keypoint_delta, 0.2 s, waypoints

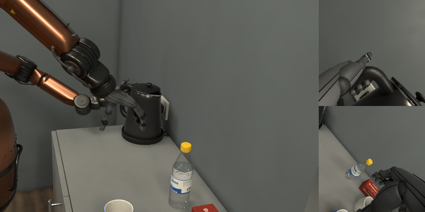R -60 420 830, 1 100 0, 94 -1 34, 81, tips 13 -11 103, 18 89 104, 3 90 106, -11 90 102. L -64 547 1412, 92 -26 -30, -31 3 -95, 0, tips 52 -82 67, 18 -35 70, 4 -37 65, -10 -37 61. Camera 725, 4 39 92, 100 -9 0

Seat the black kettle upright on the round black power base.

R500500499t499499500i500500500m500500500r499500499 L502499499499494502499494502t500500500i500499496m500499498r500499499
